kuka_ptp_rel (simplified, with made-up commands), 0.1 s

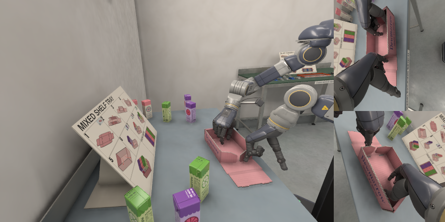R joints 29 54 -77 88 45 -62 13, 531 -17 898, 1 1 -100, 77 64 1, 18, tips 15 23 124, 15 70 126, 7 43 74, -10 40 66, -21 39 60. L joints 46 56 -78 102 49 -85 -10, 473 162 917, -2 34 -94, -62 73 28, 70, tips 15 12 123, 15 -103 125, 6 -43 75, -10 -40 66, -22 -39 59. Torso joints 602. Base. Camera 774 584 1293, 1 -93 -37, -100 2 -7

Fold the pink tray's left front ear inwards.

R: GRIP(25.4)
L: PTP_REL {A1 -1.35, A2 -0.22, A3 0.76, A4 -0.84, A5 0.91, A6 0.17, A7 0.33}
L: GRIP(72.4)
